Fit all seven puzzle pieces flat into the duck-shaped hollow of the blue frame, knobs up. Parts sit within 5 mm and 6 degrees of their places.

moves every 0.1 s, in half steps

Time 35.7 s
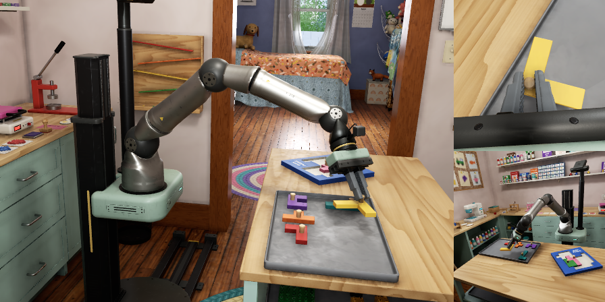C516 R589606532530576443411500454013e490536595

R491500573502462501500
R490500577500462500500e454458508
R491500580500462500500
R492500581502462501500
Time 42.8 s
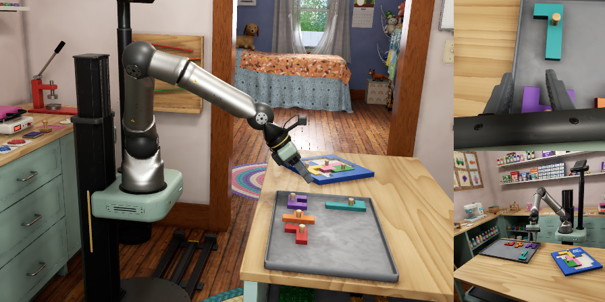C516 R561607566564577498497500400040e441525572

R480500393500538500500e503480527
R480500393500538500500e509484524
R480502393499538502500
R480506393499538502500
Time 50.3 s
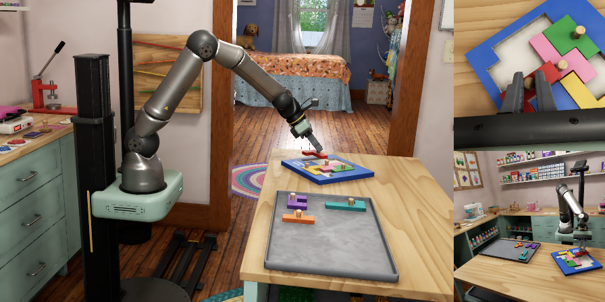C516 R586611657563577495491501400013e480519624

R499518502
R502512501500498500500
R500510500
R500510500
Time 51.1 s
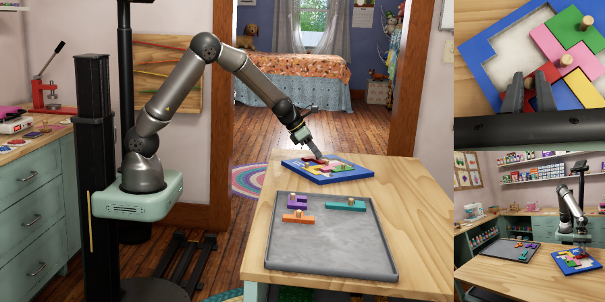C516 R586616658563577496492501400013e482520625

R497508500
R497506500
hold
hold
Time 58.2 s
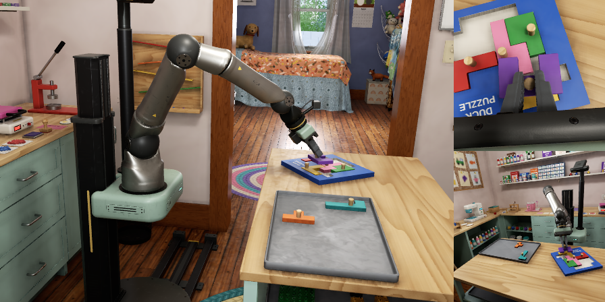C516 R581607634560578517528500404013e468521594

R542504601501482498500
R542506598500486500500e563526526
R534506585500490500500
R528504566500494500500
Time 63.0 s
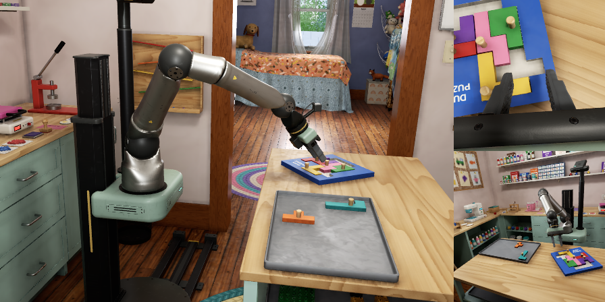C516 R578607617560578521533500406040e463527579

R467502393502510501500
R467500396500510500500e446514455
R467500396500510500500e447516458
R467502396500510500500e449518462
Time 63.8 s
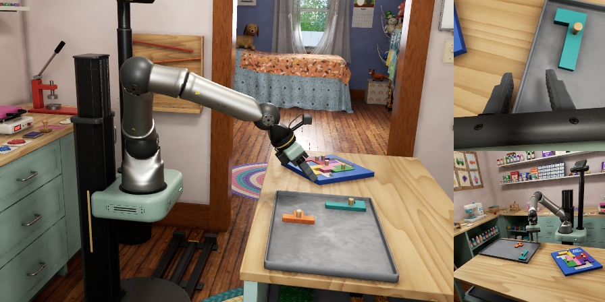C516 R563607570562578511518500402040e440536561

R466512395500510500500
R467514396500508500500
R468516399500506500500e466542465
R469514410500504500500e471540469
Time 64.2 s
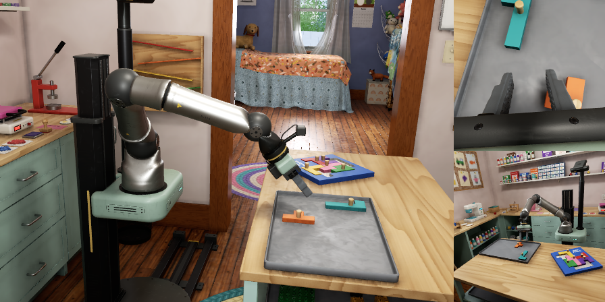C516 R556610547562578508512501401040e431544554

R474510424498504499500e477532478
R485506447
R491504466
R495502484
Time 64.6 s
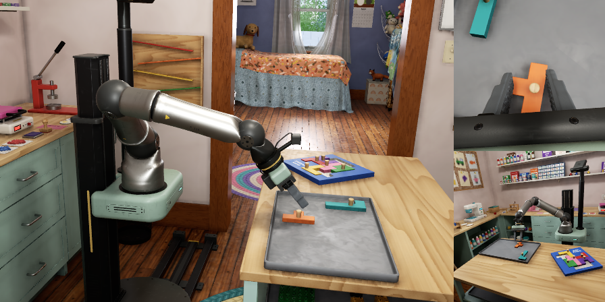C516 R552612534563577506510500401040e428549550

R498500493
hold
hold
hold
R500506500
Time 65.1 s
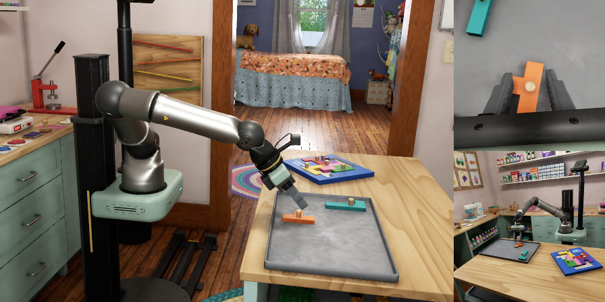C516 R551612533563577506510500400040e427550550

R500514500
R500524500
R500530500
R498528499
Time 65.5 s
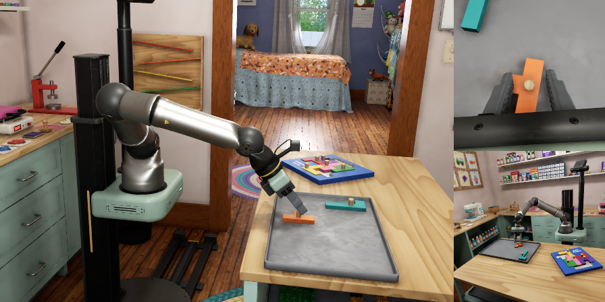C516 R551616533563577506510500401040e428551549

R498516499
R500506500
R500502500
hold
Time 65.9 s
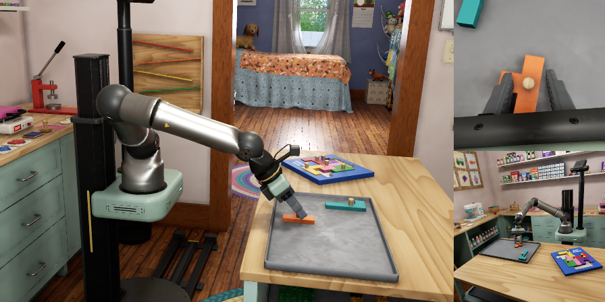C516 R551619533563577506510500401040e428552549

R498500499500500500460
R500500500
hold
hold
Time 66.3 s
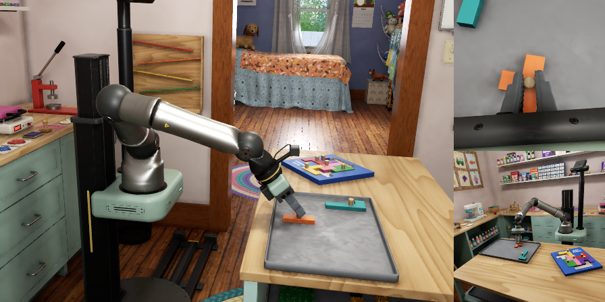C516 R551619533563577506510500401013e428552549

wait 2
R500494500
R500486500
R502466501
R504452508500502500500
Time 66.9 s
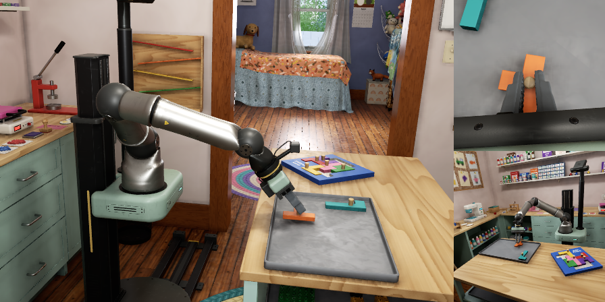C516 R551615533563577506510500400013e428550550

R512452531499504502500e507468520
R521462555502506501500e516456529
R530476577500512500500e528438546
R533492589500518500500e542424564
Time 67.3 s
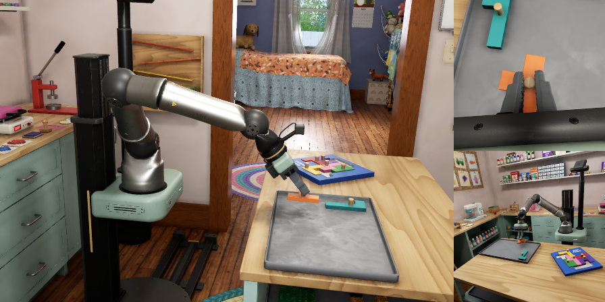C516 R555606544563578503504500400013e431540557

R537500595500522500500
R535500593500528500500
R535500591500532500500
R532498588500536500500e576430636
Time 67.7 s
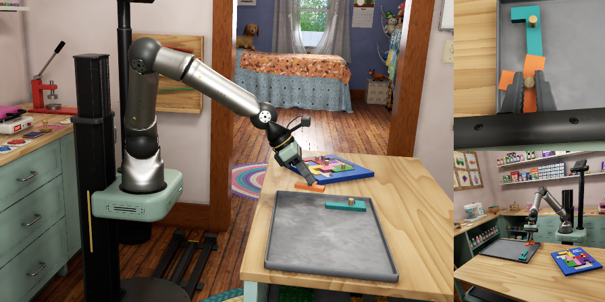C516 R563607565562578490484500401013e446521580

R532498588500536500500e568454620
R532498588500536500500e557474597
R533498587500538500500e555486580
R535496591498540499500e555498563
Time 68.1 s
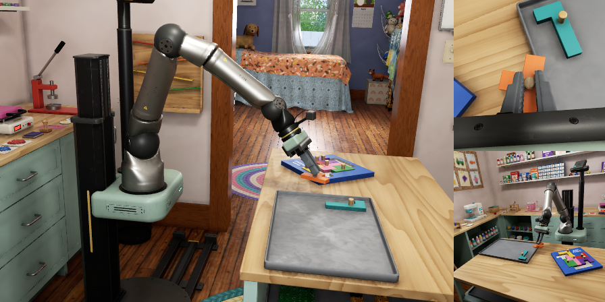C516 R570607584557578473457500410013e460514603

R535500593498538499500e558506553
R533504594500536500500e561514545
R533504597500530500500
R533506597500524500500
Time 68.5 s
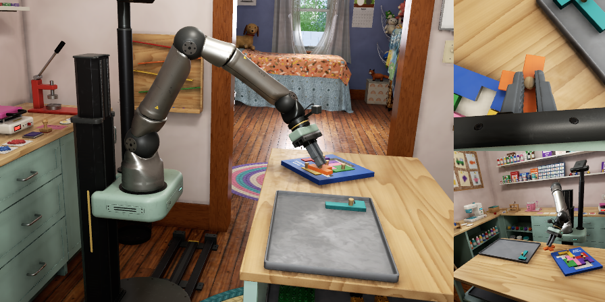C516 R578607605548577458435500424013e473517613

R531508585500518500500
R526506569500512500500
R518504550501506498500
R511502536501504498500
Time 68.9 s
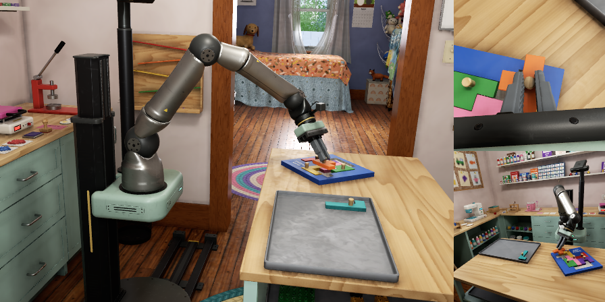C516 R584608621544577454427500431013e483521619

R507502520
R506502512
hold
R500500503
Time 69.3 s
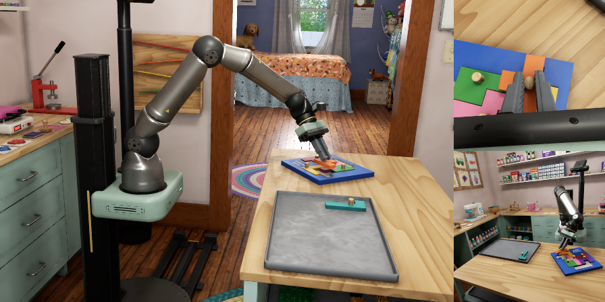C516 R585608624543577454427500432013e485522620

hold
hold
hold
R500504500500502500500
R499510502500504500500
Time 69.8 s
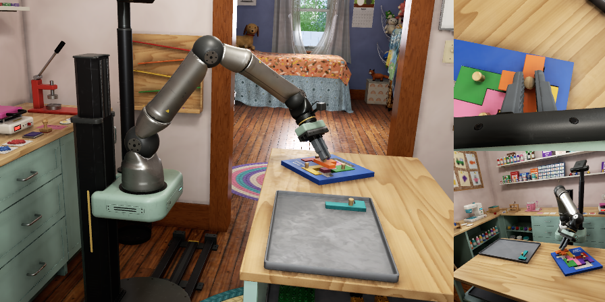C516 R585609624543577453426500432013e485523620

R499518504500506500500
R499522504500506500500e514512498
R499518502
R498512499
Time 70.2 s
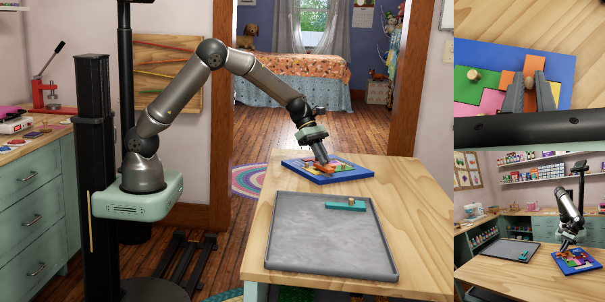C516 R585613625541577452424500435013e487525620

R499510502
R500510500
R500510500
R500512500
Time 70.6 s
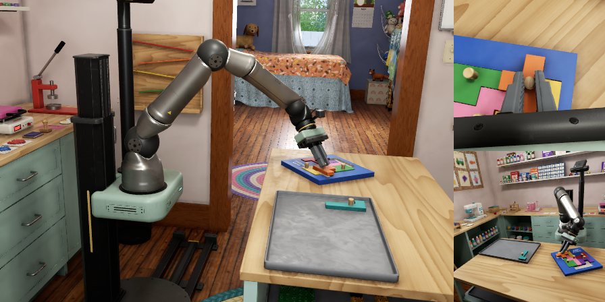C516 R584615625541577452424500435013e488525620

R500512500
R500510500
R500508500
hold
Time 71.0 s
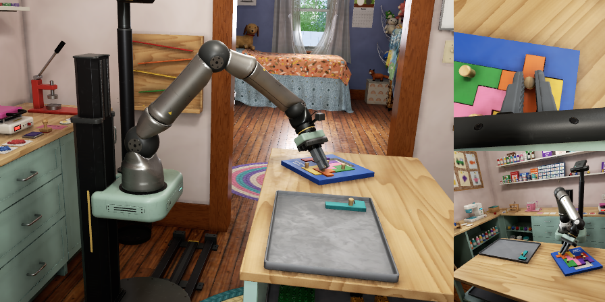C516 R584617625541577452424500435013e489526620

R500502500
hold
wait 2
R500500500500500500510
R500500500500500500508
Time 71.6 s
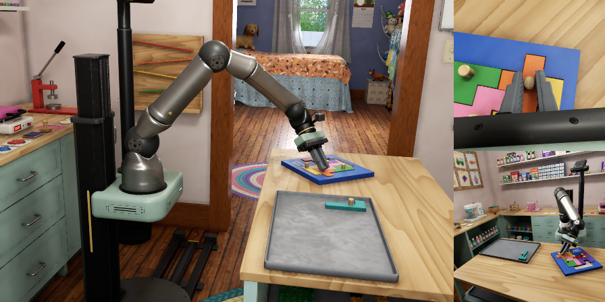C516 R584618625541577452424500435022e489526620

hold
hold
R500496500
R500492500
R501478496
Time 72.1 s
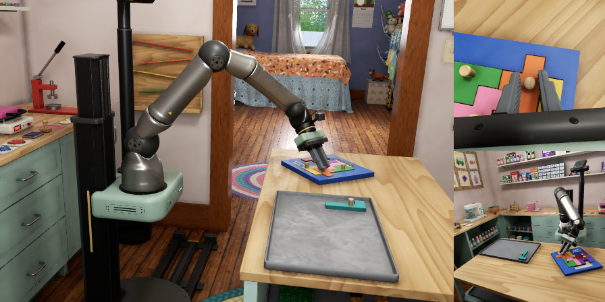C516 R584617625541577452424500435021e489526621

R502460487
R503454465500502500500
R504462438500506500500
R507476413500510500500e488498469
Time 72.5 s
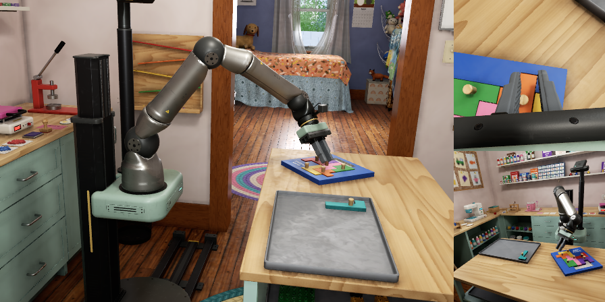C516 R585608617540577451423500437021e485523618

R509488400500512500500e497504463
R508500394498516499519e505510466
R507502396498520499500
R507506393498520499500
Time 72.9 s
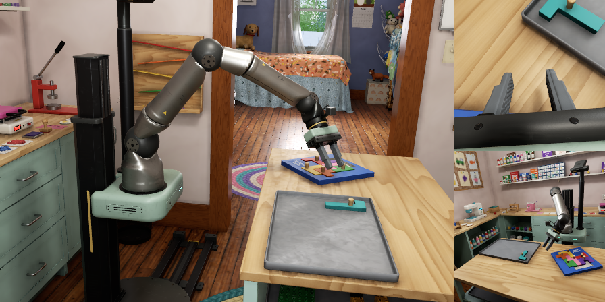C516 R587607595534577446415500447040e485525611

R507510393498520499500
R506512395498520499500
R507516393497518500500e520532463
R508514402497514500500e517532460
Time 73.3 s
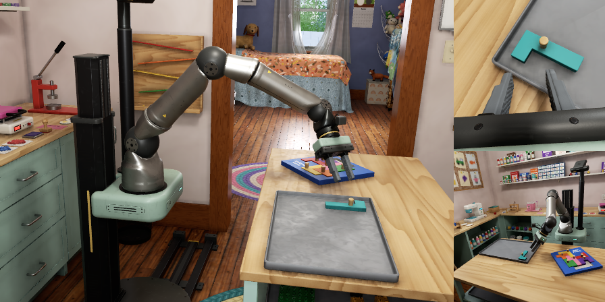C516 R589610571526576441409500460040e489531604

R509512414498510499500
R505506436
R502504457500502500500
R502502477500502500500
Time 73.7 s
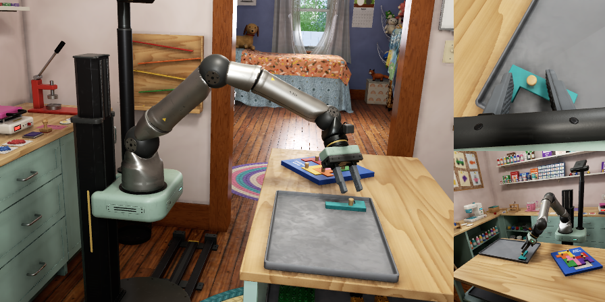C516 R590611556523576439407500464040e491535598

R501502488
R501500496
hold
hold
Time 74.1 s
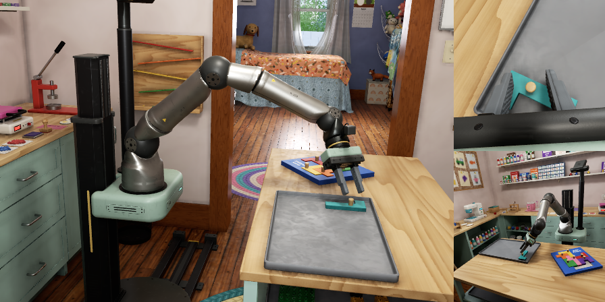C516 R590612554523576439406500465040e492536597

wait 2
R500506500
R500512500
R500524500
R498532499
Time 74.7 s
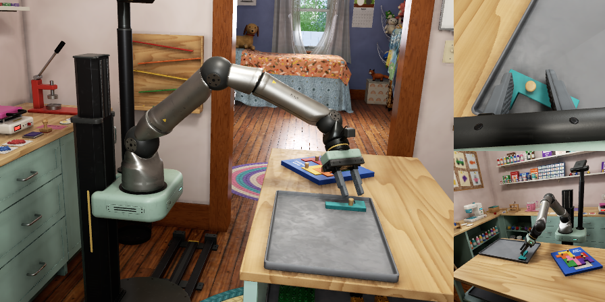C516 R590614554523576439406500465040e493537597

R500528500
R502516501
R500508500
hold
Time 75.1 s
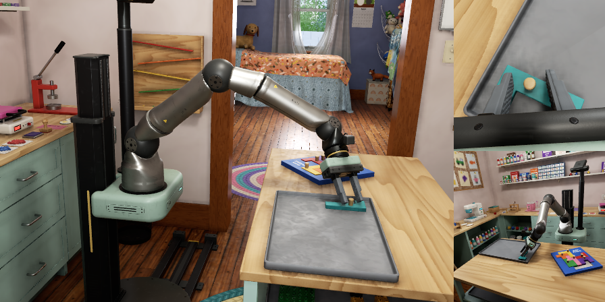C516 R590619554523576439406500465040e494538597

hold
R500498500500500500460
hold
hold
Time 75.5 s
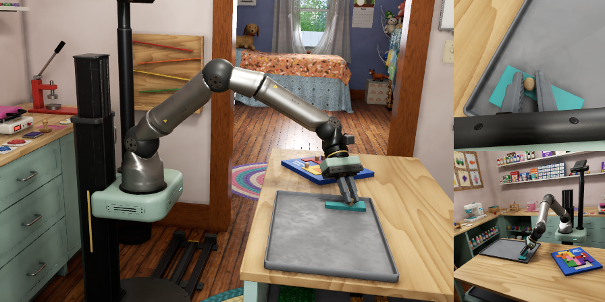C516 R590619554523576439406500465013e494538597

hold
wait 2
R500494500
R500486500
R502466501
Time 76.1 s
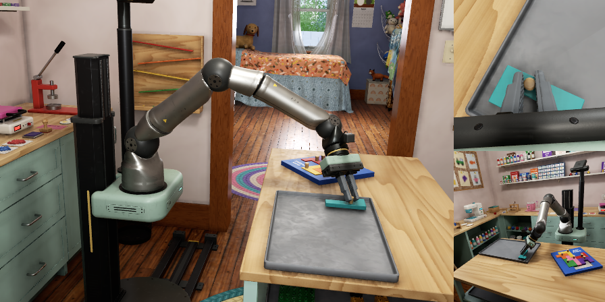C516 R590616554523576439406500465013e493537597

R500452503500496500500
R502452507500488500500e478480496
R505462514500482500500e475480494
R508478523500474500500
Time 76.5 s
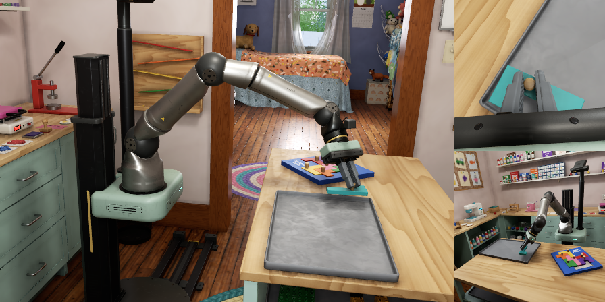C516 R591607557529576442411500455013e489533597

R511490536500466500500
R512498548500462500500
R513500560500462500500
R516500569500462500500
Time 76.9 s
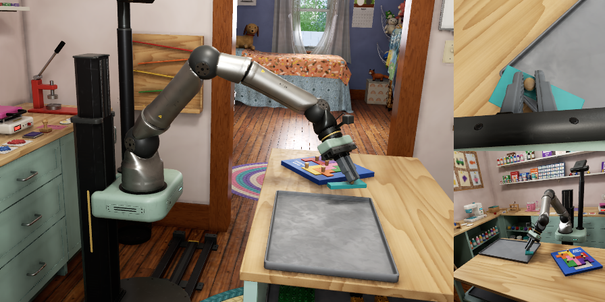C516 R594606568545576452427500432013e484529598

R516500572500460500500
R516500576501460498500e485492497
R515500578503462500500e489496492
R515500578502462501500e492498494
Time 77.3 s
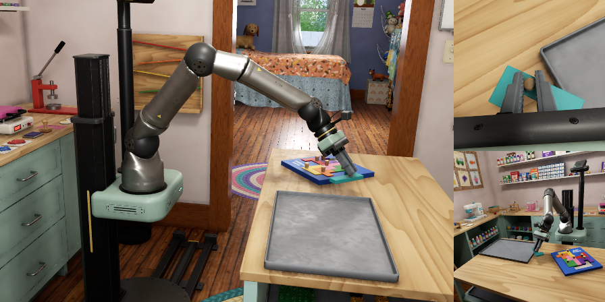C516 R597606585557576468451500413013e481527598

R516500579500462500500e496500495
R515502578500462500500e500502490
R515500578500462500500e502506487
R513500580500462500500
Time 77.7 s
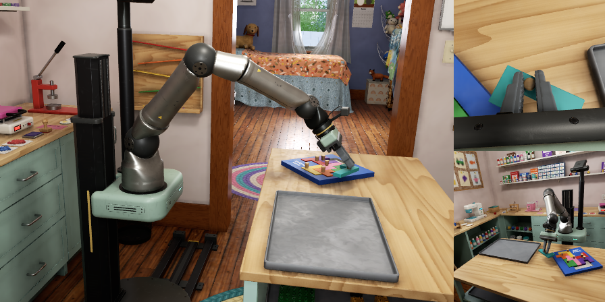C516 R600606603564576485478500403013e481527596

R513502580502462501500
R512500578502462501500
R512498578501462498500
R512500578501462498500e517532470
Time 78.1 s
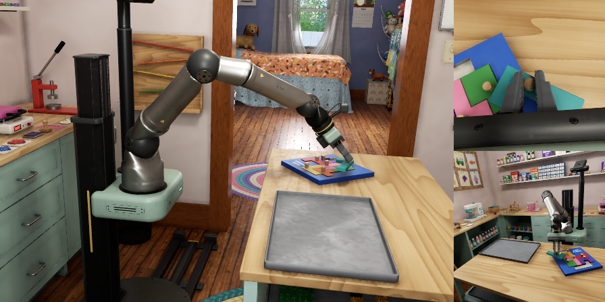C516 R603606620565576504507500400013e483531592

R512502578500462500500e525542466
R512500578500460500500e529544471
R511500580500460500500e531546478
R509500579500462500500e535550483
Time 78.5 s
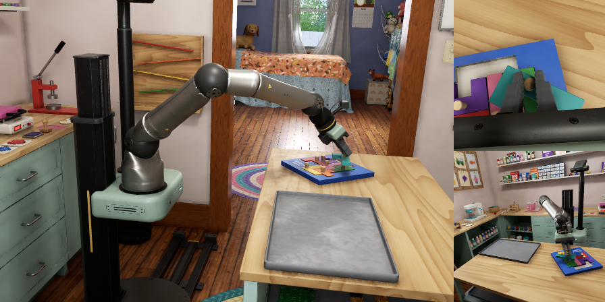C516 R605606638561576523536500407013e489540586

R509500579502462501500
R509502576502462501500
R507504568500462500500
R505504561501462498500
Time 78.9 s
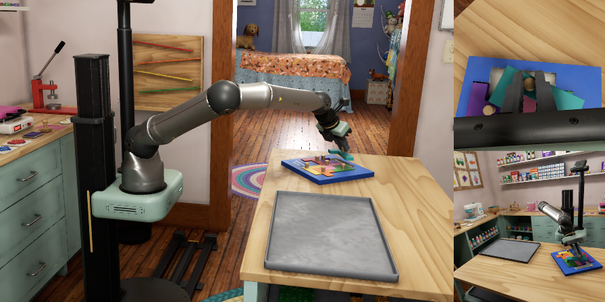C516 R607607654551576540562500421013e498552585

R503506550501464498500
R502508534500468500500
R500506520500476500500
R499504514500484500500
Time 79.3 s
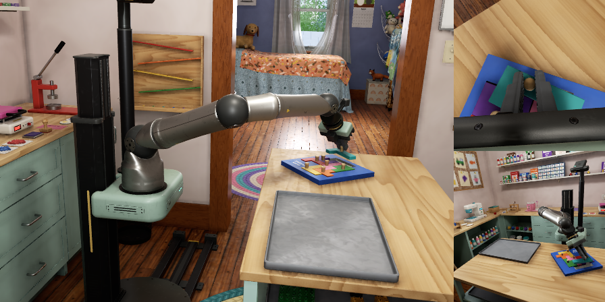C516 R607608661541576550577500436013e504562585

R498502509500488500500
hold
R500500500500498500500
hold
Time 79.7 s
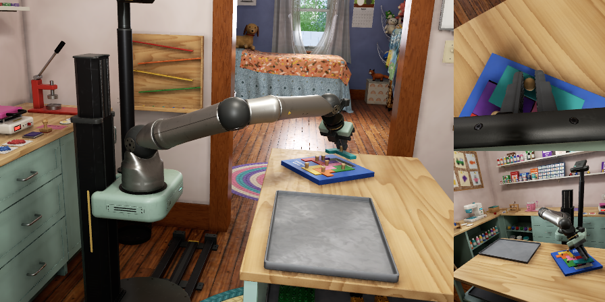C516 R607608662539576552580500440013e505564586

hold
hold
R502504501500498500500
R500510503500494500500
R500518503503494500500
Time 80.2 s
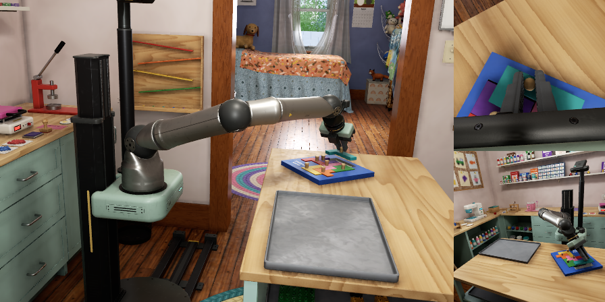C516 R607610662538576553582500442013e506566586

R499520502503496500500
R499518502e505518494
R500512500500498500500
R501510498
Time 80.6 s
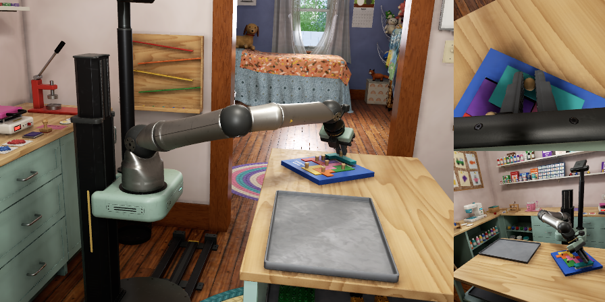C516 R607613662537575555583501444013e507569585

R500510500
R500512500
R500512500
R500512500
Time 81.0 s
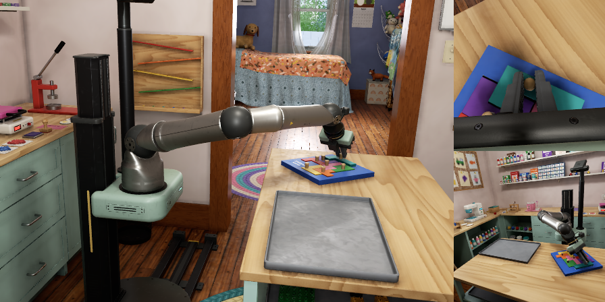C516 R607616662537575555583501444013e507570584

R500510500
R500506500
R500504500
R500504500
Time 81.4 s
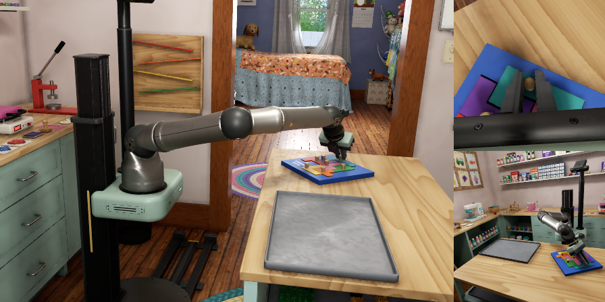C516 R607618662537575555583501443013e507571584

hold
hold
R500500500500500500510
R500500500500500500508
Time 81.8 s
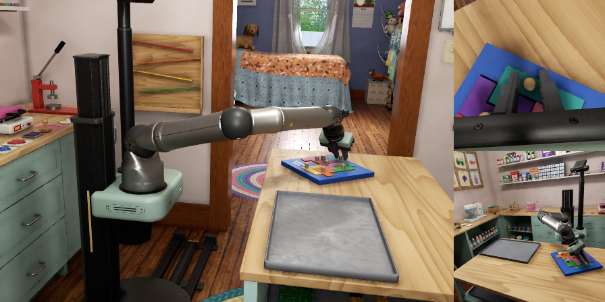C516 R607618662537575555583501444023e507571584

hold
R500496500
R500488500
R500470500
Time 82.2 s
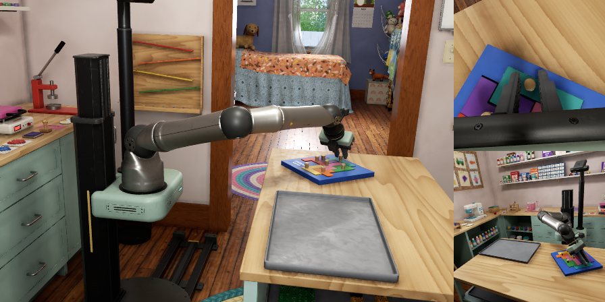C516 R607616662537575555583501444021e507570584

R500452500
R496434499
R488422499500500500540
R471418496500500500540e478460493
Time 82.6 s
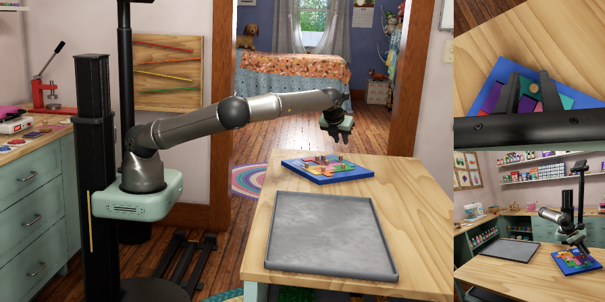C516 R605601662537575555582501443039e505564586

R453420493500500500540e464456481
R436430490500500500540e450450470
R424444489500500500540e443452463
R420466488500500500517e439462458
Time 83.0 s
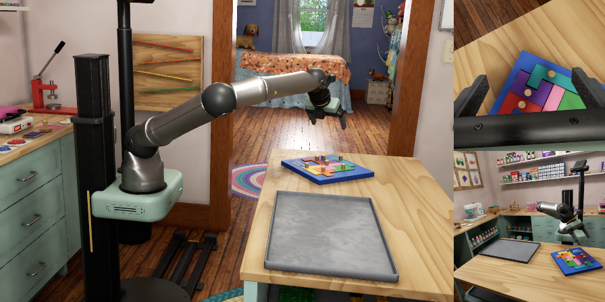C516 R590586659538575554582500443110e495553579

R421484489e440470460
R430494490e448478466
R443498493
R465502494
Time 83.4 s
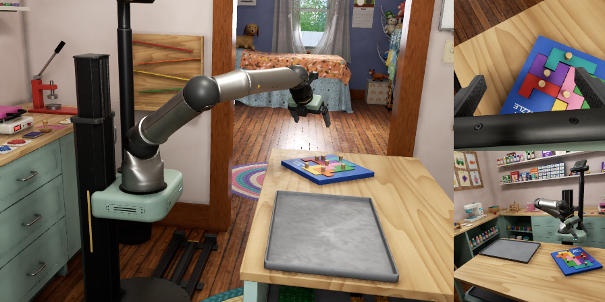C516 R576585657538575554582500443110e482547572

R482500497
hold
hold
R500502500
